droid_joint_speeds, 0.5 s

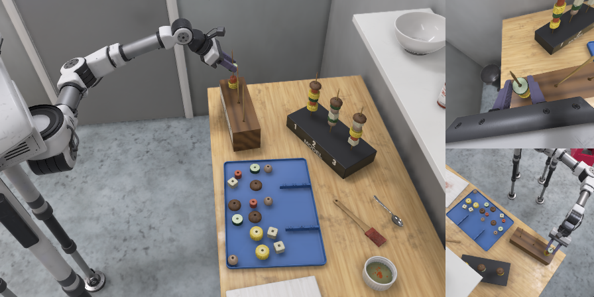R joints -67 84 76 92 96 59 0, 893 148 188, 65 -28 -70, -39 -92 0, 32. Torso joints 491. Base. Camera 277 -837 1044, 33 58 -74, 84 -54 -5

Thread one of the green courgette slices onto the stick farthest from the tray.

[-0.02, -0.07, 0.07, 0.02, 0.07, -0.07, 0.01, 0.59, 0.000, 0.000, 0.000, 0.000]
